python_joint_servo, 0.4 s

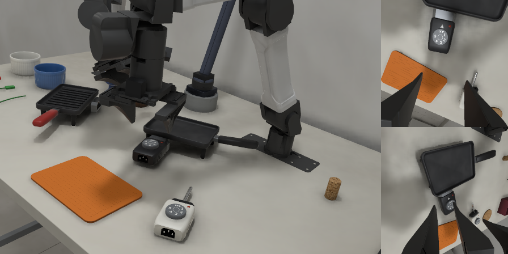R joints 43 25 79 59 62 27, 293 47 127, -13 52 -85, -30 80 53, 30. L joints 16 25 74 81 89 37, 387 174 121, -1 -1 -100, -36 93 -1, 75. Camera 912 666 458, -72 -55 -42, -64 76 12
right.servo_j([0.745, 0.430, 1.385, 1.036, 1.085, 0.478])
right.gripper.move(0.030)
left.servo_j([0.286, 0.444, 1.284, 1.417, 1.558, 0.652])
left.gripper.move(0.075)

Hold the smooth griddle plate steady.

right.servo_j([0.730, 0.461, 1.343, 1.062, 1.082, 0.463])
left.servo_j([0.274, 0.457, 1.249, 1.446, 1.558, 0.639])
